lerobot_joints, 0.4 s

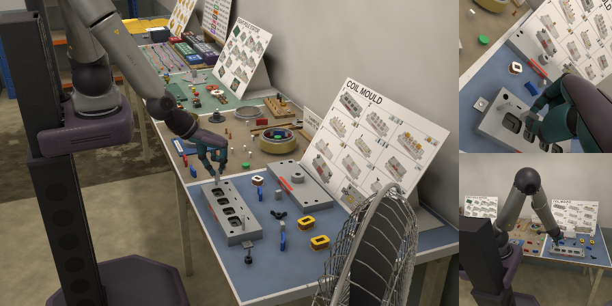R joints 92 34 34 127 -85 -14 19, 329 -299 96, 4 -17 -99, 100 -2 5, 0, tips 15 38 124, 16 57 125, 7 45 62, -10 42 56, -22 41 51. Torso joints 694. Base. Camera 46 -1335 706, 26 85 -46, 95 -32 -4
{"j1.pos": 92.3, "j2.pos": 33.7, "j3.pos": 34.3, "j4.pos": 126.9, "j5.pos": -84.8, "j6.pos": -13.8, "j7.pos": 18.8, "grip.pos": 0, "thumb_x.pos": 15.1, "thumb_y.pos": 37.6, "thumb_z.pos": 123.7, "index_x.pos": 15.9, "index_y.pos": 57.3, "index_z.pos": 125.0, "middle_x.pos": 6.7, "middle_y.pos": 45.4, "middle_z.pos": 62.4, "ring_x.pos": -9.9, "ring_y.pos": 42.0, "ring_z.pos": 56.2, "little_x.pos": -21.7, "little_y.pos": 41.1, "little_z.pos": 50.8, "t1.pos": 693.7, "forward.pos": 0.0, "left.pos": 0.0, "turn_left.pos": 0.0}

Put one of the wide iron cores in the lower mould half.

{"j1.pos": 86.0, "j2.pos": 39.3, "j3.pos": 26.4, "j4.pos": 125.9, "j5.pos": -67.8, "j6.pos": -17.4, "j7.pos": -0.6, "grip.pos": 0, "thumb_x.pos": 17.0, "thumb_y.pos": 53.5, "thumb_z.pos": 117.5, "index_x.pos": 18.8, "index_y.pos": 40.9, "index_z.pos": 118.5, "middle_x.pos": 6.7, "middle_y.pos": 45.4, "middle_z.pos": 62.2, "ring_x.pos": -10.4, "ring_y.pos": 41.5, "ring_z.pos": 56.7, "little_x.pos": -21.3, "little_y.pos": 41.1, "little_z.pos": 50.7, "t1.pos": 694.1, "forward.pos": 0.1, "left.pos": 0.1, "turn_left.pos": 0.0}
